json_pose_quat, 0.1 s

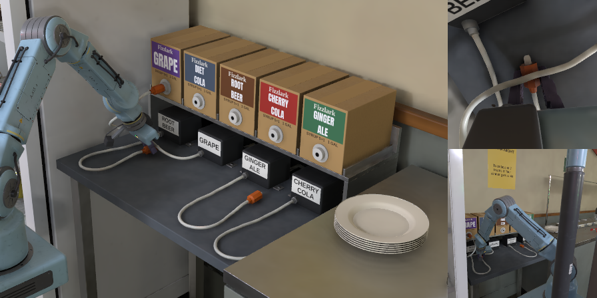R 649 183 19, 42 -4 -91, -11 -99 0, 24. Base. Camera -558 -1386 992, 62 64 -45, 72 -69 2
{"arm": {"position": [0.649, 0.183, 0.019], "rotation": [0.010, 0.975, -0.056, 0.215], "gripper": 0.024}, "base": [0.000, 0.000, 0.000]}

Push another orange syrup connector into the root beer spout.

{"arm": {"position": [0.633, 0.182, 0.019], "rotation": [0.010, 0.975, -0.056, 0.214], "gripper": 0.000}}
